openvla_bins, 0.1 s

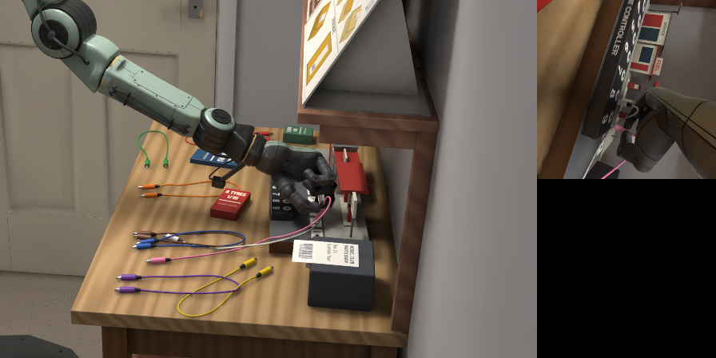R 109 59 1721, 56 74 -37, 74 -25 62, 0, tips 22 42 129, 25 65 131, 9 53 81, -13 49 73. Camera 866, 5 -90 -44

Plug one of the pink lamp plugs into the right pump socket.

127 130 129 128 127 129 1 128 128 128 128 128 128 128 128 128 128 128 128
